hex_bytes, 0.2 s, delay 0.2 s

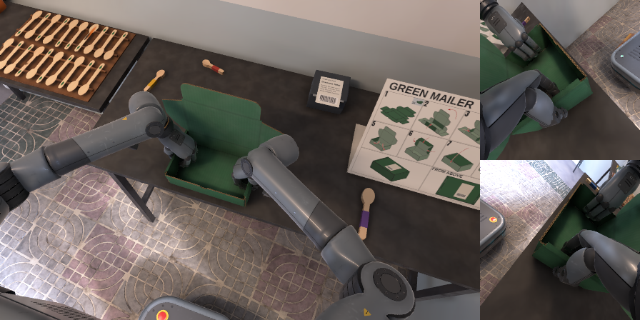R 34 850 368, 21 97 -7, -91 22 34, 4, tips 17 38 122, 25 58 123, 6 59 123, -14 60 119. L -182 849 452, -20 98 8, -92 -21 32, 3, tips 16 -35 123, 24 -55 122, 6 -55 121, -13 -56 119. Base. Camera 1659, 0 88 47, 100 0 0

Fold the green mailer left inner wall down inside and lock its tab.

7FD7FF7FB81D8067FEFFF7DB7F280580080080080080080081A7E48018027FE8057F77FF801FFF800800800800800800800800800800800800800800800
